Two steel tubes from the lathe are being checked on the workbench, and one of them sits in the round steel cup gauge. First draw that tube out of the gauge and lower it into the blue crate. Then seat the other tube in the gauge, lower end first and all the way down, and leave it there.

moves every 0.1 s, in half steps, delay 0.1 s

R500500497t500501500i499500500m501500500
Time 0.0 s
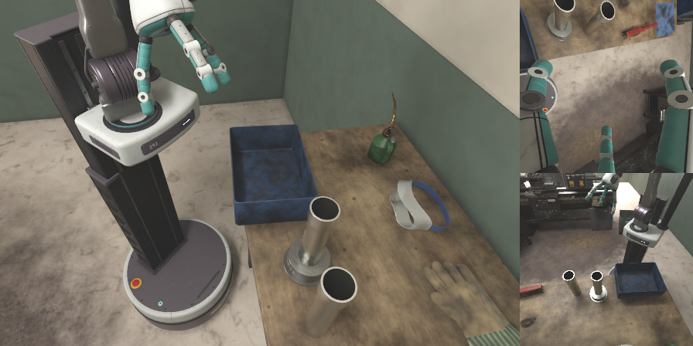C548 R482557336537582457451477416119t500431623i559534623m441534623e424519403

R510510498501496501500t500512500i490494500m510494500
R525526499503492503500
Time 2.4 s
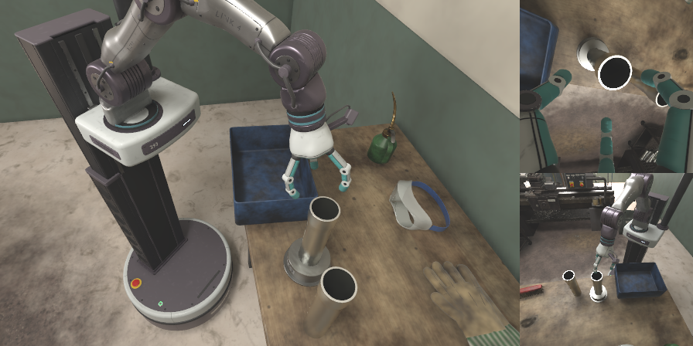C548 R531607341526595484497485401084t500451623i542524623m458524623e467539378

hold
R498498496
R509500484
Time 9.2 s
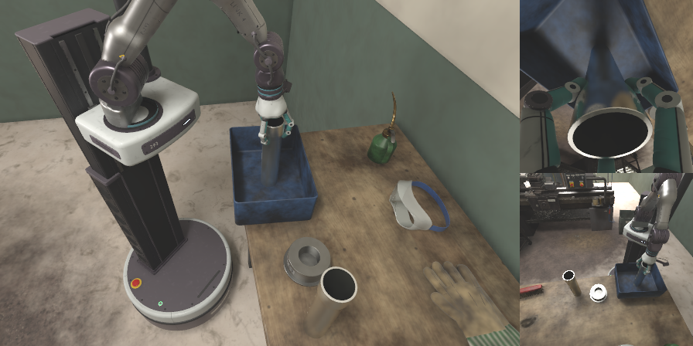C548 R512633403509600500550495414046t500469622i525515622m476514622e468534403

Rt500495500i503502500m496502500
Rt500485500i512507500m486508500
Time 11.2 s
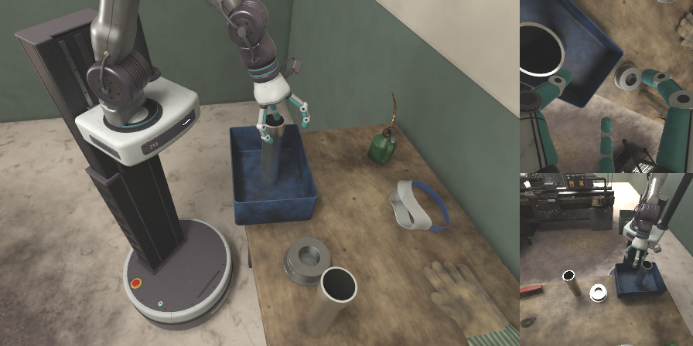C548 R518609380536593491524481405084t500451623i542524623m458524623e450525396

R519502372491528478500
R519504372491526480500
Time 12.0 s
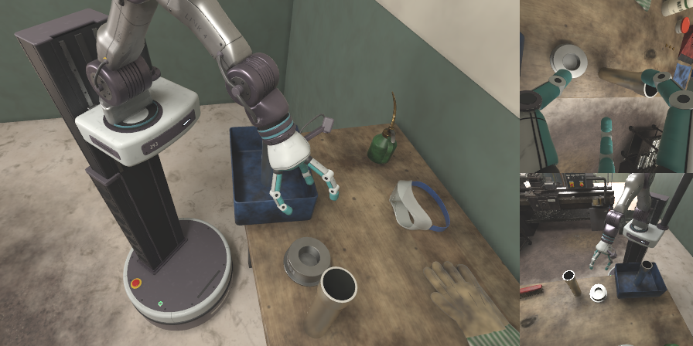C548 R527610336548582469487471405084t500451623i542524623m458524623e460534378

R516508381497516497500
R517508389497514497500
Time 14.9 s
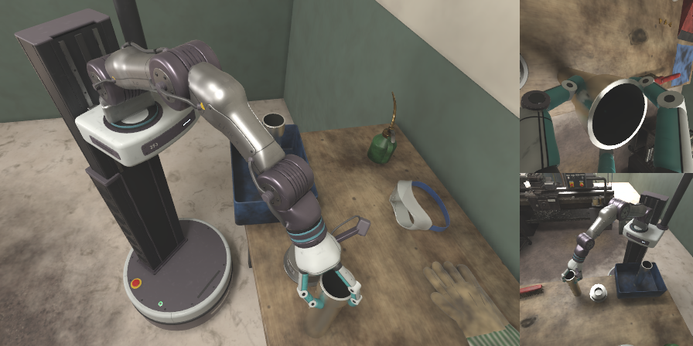C548 R538631298544580460471470409051t500465623i527515622m473516623e473564357

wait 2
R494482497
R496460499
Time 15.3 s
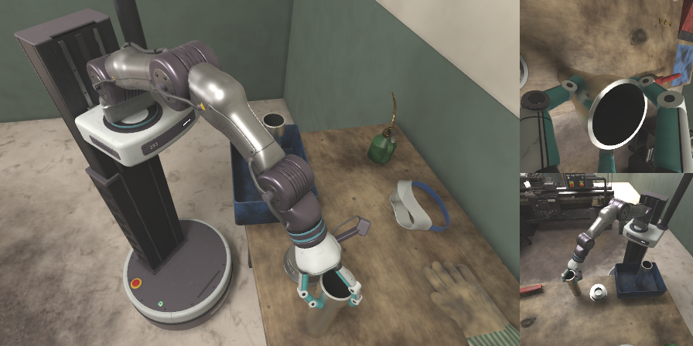C548 R538631298544580460471470409051t500465623i527515622m473516623e473564357

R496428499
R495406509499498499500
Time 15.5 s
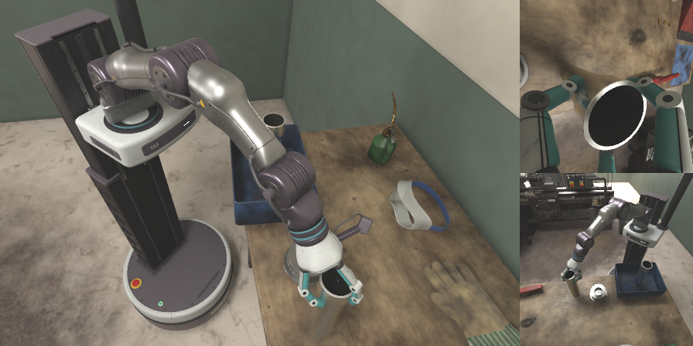C548 R539628298544581460471470409049t500465623i523513622m473516623e473563357

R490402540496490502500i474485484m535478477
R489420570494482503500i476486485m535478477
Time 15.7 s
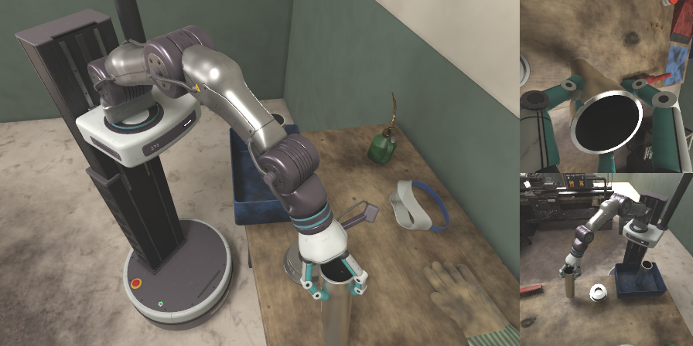C548 R539621298544580460471470409047t500464623i521512621m473516623e472559359

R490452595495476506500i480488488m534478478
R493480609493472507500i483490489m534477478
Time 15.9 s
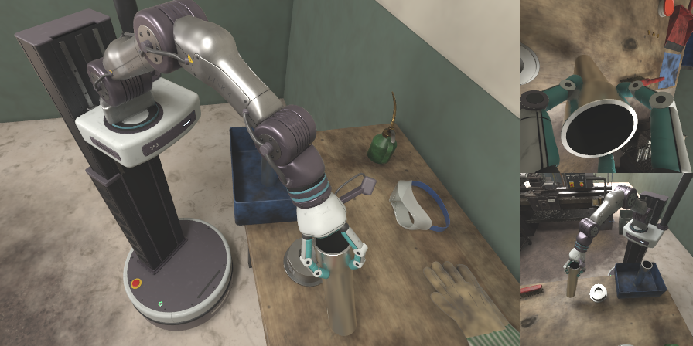C548 R538612307546580461479467408042t500464622i514508619m473516623e469551363

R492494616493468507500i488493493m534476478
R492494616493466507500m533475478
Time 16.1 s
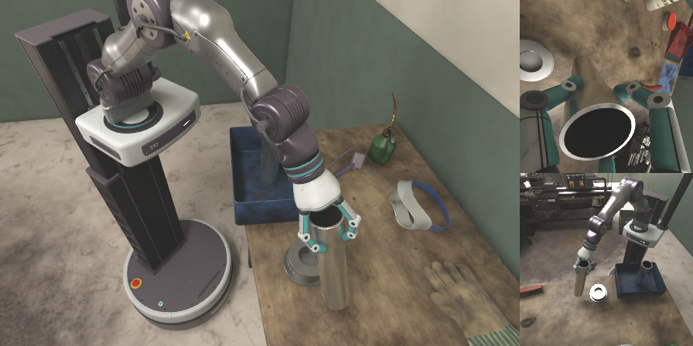C548 R537611315547580463487465407042t500465622i514508619m472516623e467544369

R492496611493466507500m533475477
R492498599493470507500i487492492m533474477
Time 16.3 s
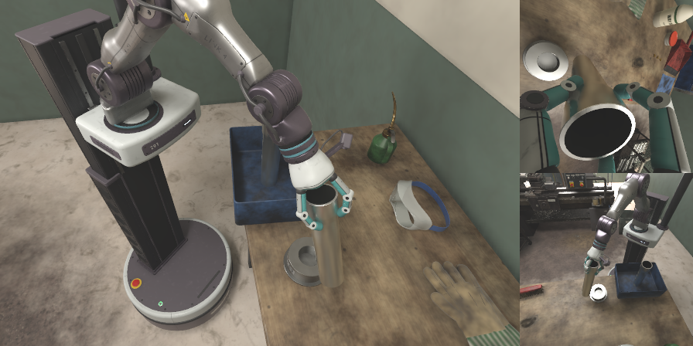C548 R536611329549581467501462408043t500465622i514508619m472516623e465539374

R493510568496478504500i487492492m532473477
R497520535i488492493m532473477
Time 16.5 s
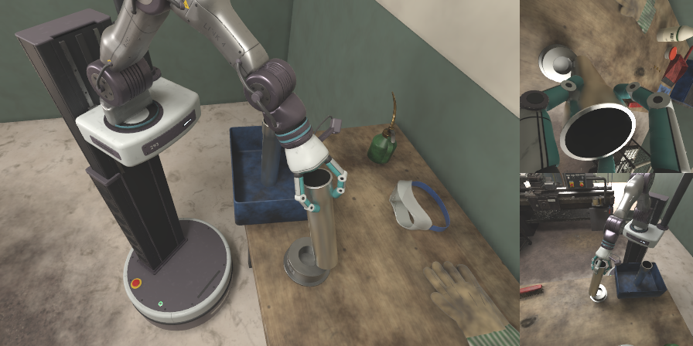C548 R536612339550581470511460409043t500465622i514508619m472516623e464536379

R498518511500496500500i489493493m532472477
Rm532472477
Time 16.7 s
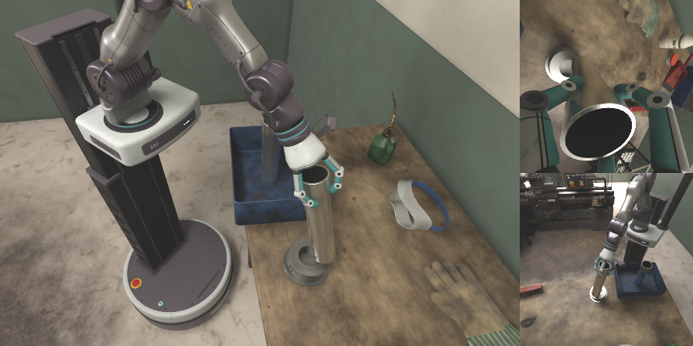C548 R536615341551581471514460410043t500465622i514508620m472516623e464536380

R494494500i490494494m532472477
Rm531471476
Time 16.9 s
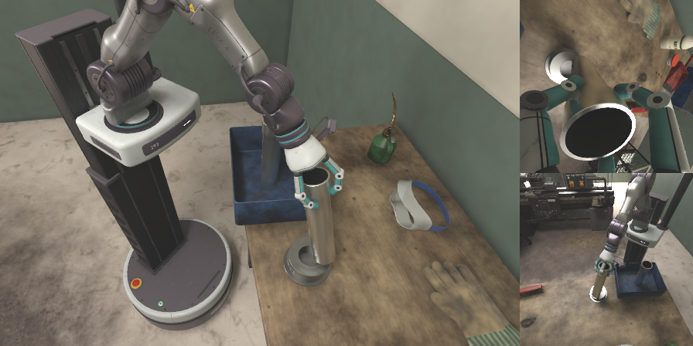C548 R536616341551581472514460410043t500465622i514508620m472516623e465536380

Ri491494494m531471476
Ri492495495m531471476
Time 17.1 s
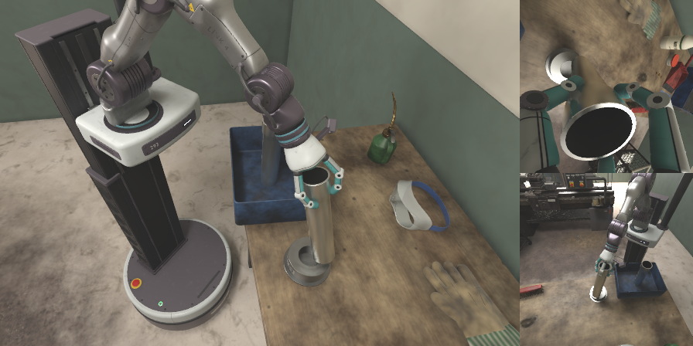C548 R536615342551581472514460410043t500465622i514508620m472516623e465536380

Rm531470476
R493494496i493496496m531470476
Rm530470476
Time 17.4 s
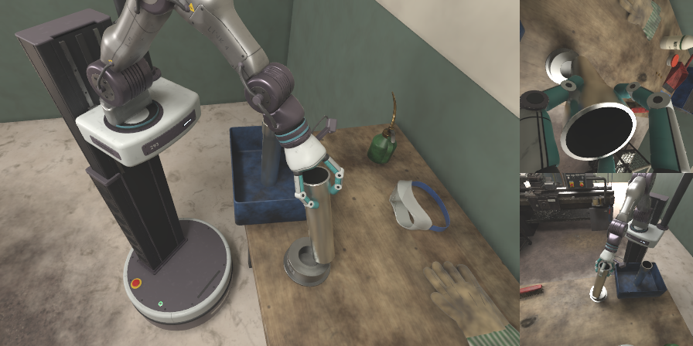C548 R536616342551581472514460410043t500465622i515508620m472516623e465536380

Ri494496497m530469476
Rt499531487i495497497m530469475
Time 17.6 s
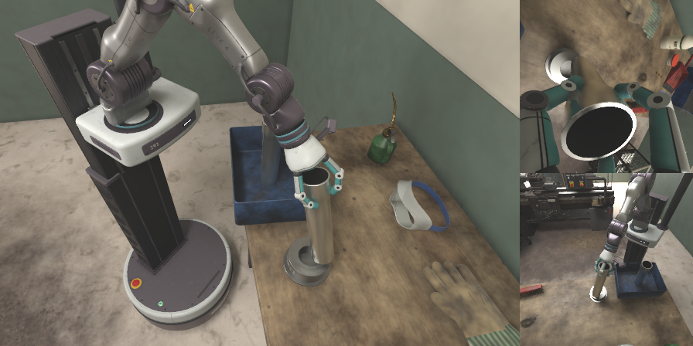C548 R536616341551581472514460410043t500465622i515509620m472516623e465536380

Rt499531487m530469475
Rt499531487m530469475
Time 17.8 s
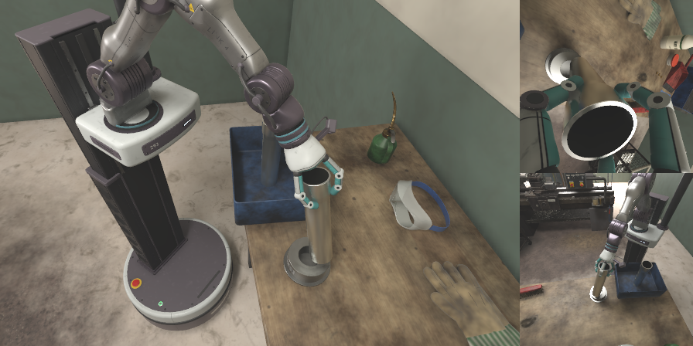C548 R536616341551581472514460410043t500465622i515509620m472516623e465536380

R496494499497494506500t499531488m530469476
R501500499498486517500t499531488m530469476
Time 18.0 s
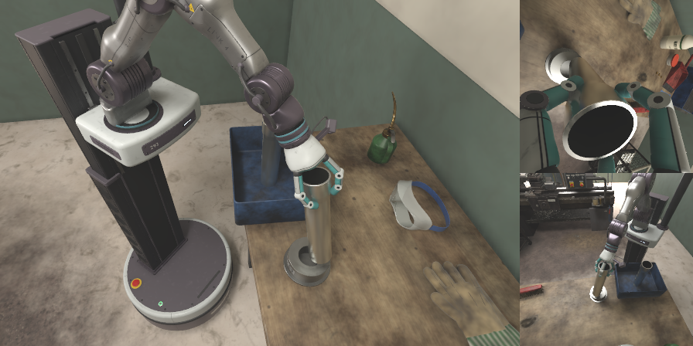C548 R536616341551581472514460410043t500465622i515509620m472516623e465536380

R504506498499480524500m530469475
R506508500501478525500i495497497m530469475
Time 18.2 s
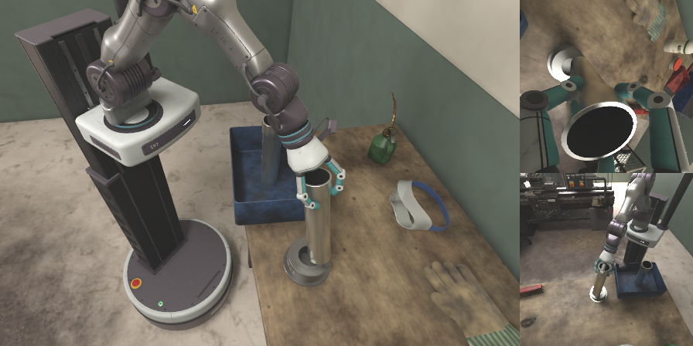C548 R536616342548584473520460411043t500465622i515509620m472516623e466537380

R503508500501482520500m530469475
R497508500m530469475
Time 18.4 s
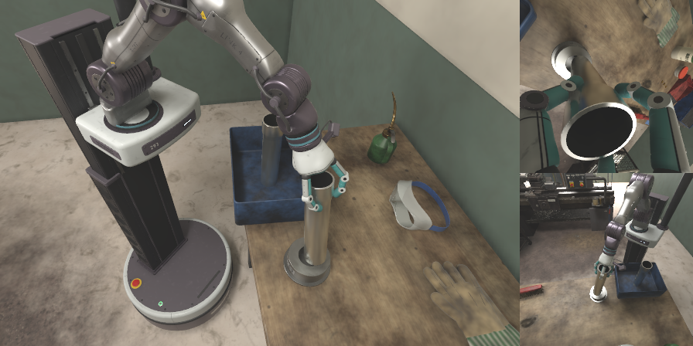C548 R538618342541589478533463413043t500465622i515509620m472516623e468540378

R493504504500496503500t499531488m530469475
R489498509t499531487i496497498m530469475
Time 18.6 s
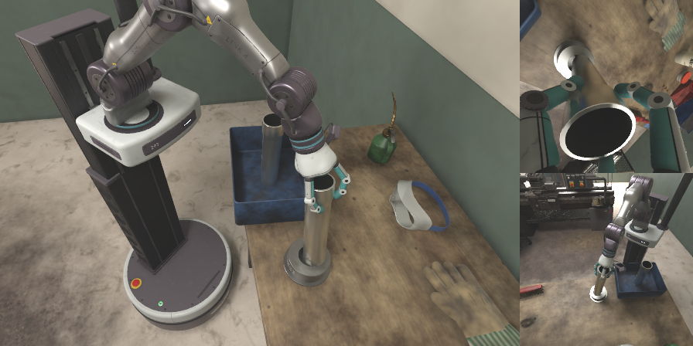C548 R538620342539590479535464414043t500465622i515509620m472516623e470542378

R489494509501502501500t499531487m530469475
R490492502506510500500t499531487m530469475
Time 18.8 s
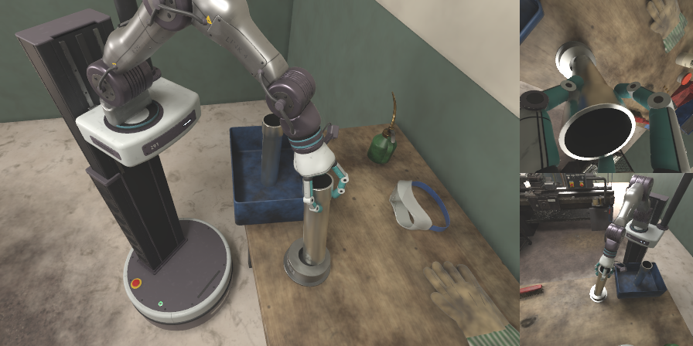C548 R538620343539590479536464414043t500465622i515509620m472516623e470541378

R496492493510520501500m530469475
R500494483513528501500t499531487m530469475
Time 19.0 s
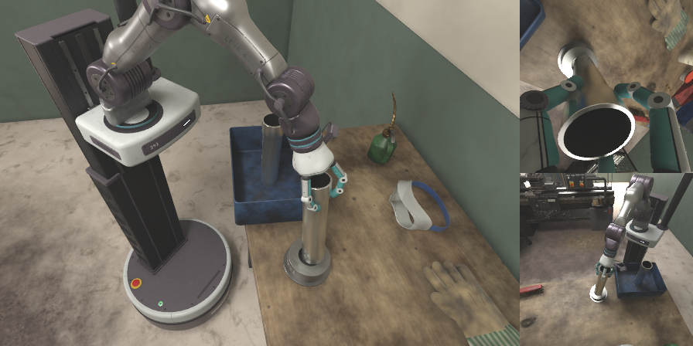C548 R537620343538590479532466412043t500465622i515509620m472516623e470541378

R502494477514532502500t499531487m530469475
R504494476516534504500t499531488m530469476
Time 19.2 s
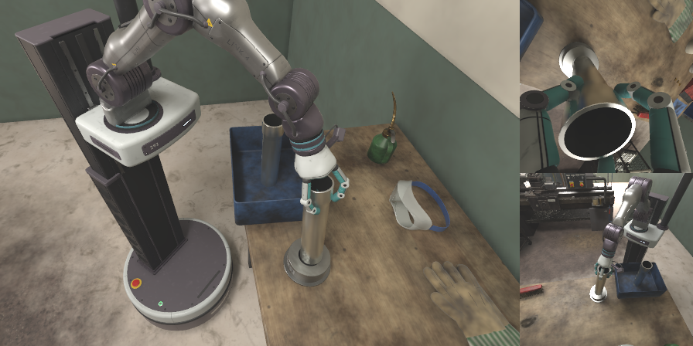C548 R538620341536591480523471407043t500465622i515509620m472516623e471543377

R504494476514532502500t499531488i496498499m530469476
R504496479511526502500t499531487m530469475
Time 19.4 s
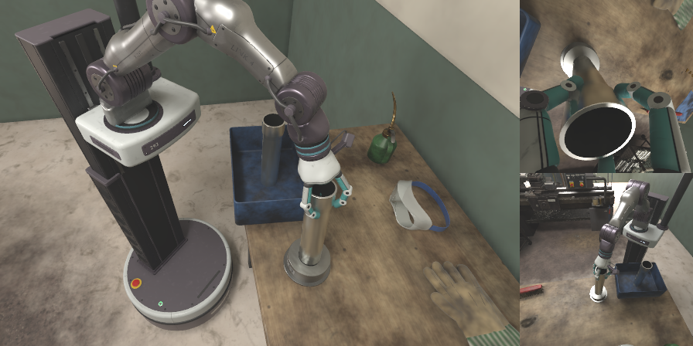C548 R538621338532593481512476404043t500465622i515509620m472516623e472545375

R502496483509520503500t499531487m530469475
R502496486506514503500t499531487m530469475
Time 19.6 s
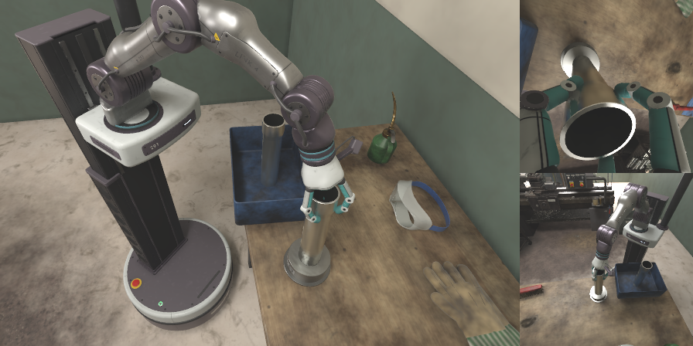C548 R539621335530594482505480402043t500465622i515509621m472516623e474548373

R500498489503510500500m530469476
R498498493t499531488m530469476
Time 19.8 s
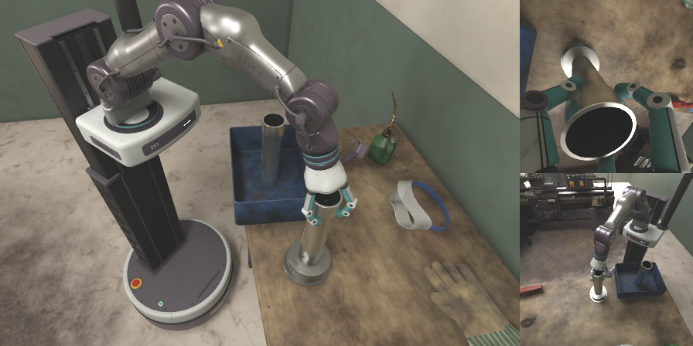C548 R539621334529594483501482402043t500465622i515509621m472516623e475550372

R497496494500502500500t499531488m530469476
Rt499531487m530469475
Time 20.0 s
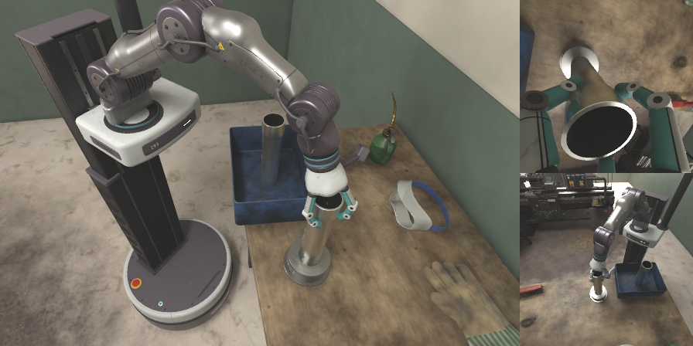C548 R540622333529594482499482402043t500465622i515509621m472516623e475551371

Rt499531487m530469475
Rt499531487m530469475
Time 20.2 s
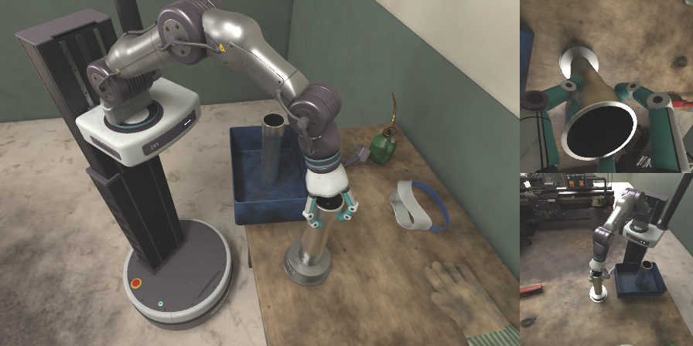C548 R540622333528594483499482402043t500465622i515509621m472516623e476552371

Rt499531487m530469475
R493494499t499531487m530469475
R493502499499498501500t499531487m530469475
R494510500497496500500t499531487m530469475
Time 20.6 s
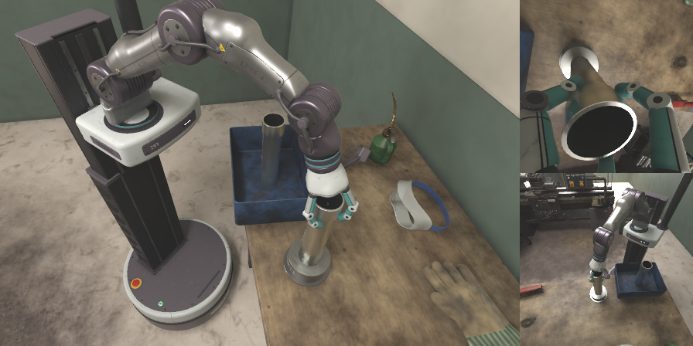C548 R540622333529594483499482402043t500465622i515509621m472516623e476552371

R494522500497496500500t499531488m530469476
R493528499t499531488m530469476
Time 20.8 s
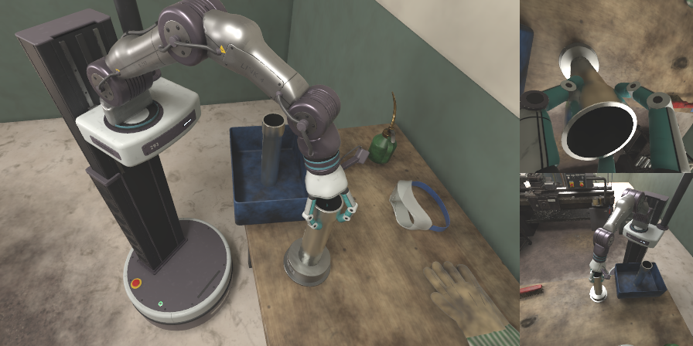C548 R540624333529594482500482402043t500465622i515509621m472516623e476552371

R491524497t499531487m530469475
R494516497t499531487m530469475
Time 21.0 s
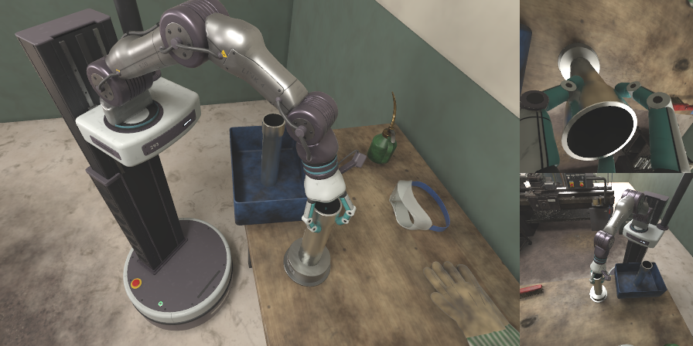C548 R540627334529594482501481402043t500465622i515509621m472516623e477553371

R494510497t499531487m530469475
R493504499t499531488m530469476
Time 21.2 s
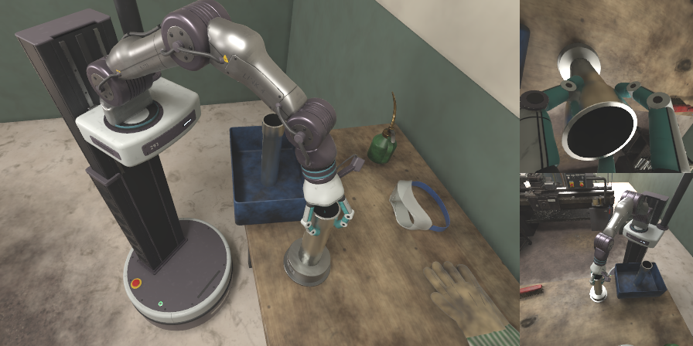C548 R540629333529594482501481402043t500465622i515509621m472516623e477554370

R493502499t499531488m530469476
Rt499531488m530469476
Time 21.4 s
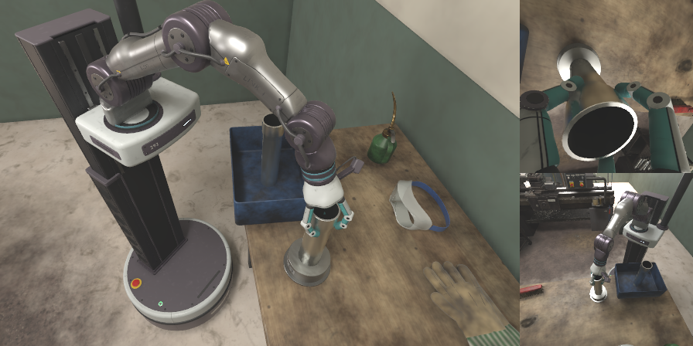C548 R540631333529594482501481402043t500465622i515509621m472516623e477554370

Rt499531488m530469476
Rt499531488m530469476
